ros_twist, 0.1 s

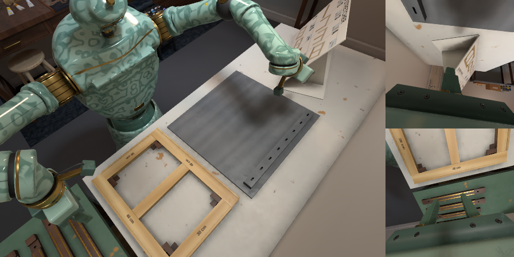R 563 -380 185, 0 -1 -100, 100 0 0, 52. L 702 415 151, 8 75 -66, -99 14 4, 0. Base. Camera 872 -252 688, -44 36 -82, 71 70 -7

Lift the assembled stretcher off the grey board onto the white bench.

right_twist: {linear: {x: 0.000, y: 0.000, z: 0.000}, angular: {x: 0.00, y: 0.00, z: 0.00}}
right_gripper: {position: 0.052}
left_twist: {linear: {x: 0.005, y: 0.006, z: 0.004}, angular: {x: 0.00, y: 0.00, z: 0.00}}
left_gripper: {position: 0.000}
cmd_vel: {linear: {x: 0.000, y: 0.000}, angular: {z: 0.00}}
